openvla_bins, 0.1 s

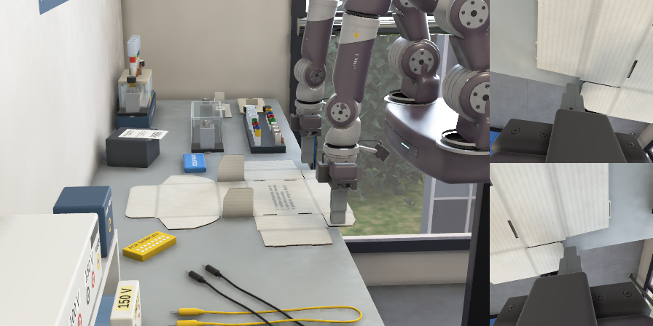R 159 -13 1760, 0 93 36, -8 -36 93, 0. L 188 110 1396, -1 96 27, -8 -27 96, 0. Base. Camera 575, 0 -95 -32

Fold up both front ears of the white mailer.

128 132 128 129 128 127 0 128 131 131 128 128 127 0 128 128 128
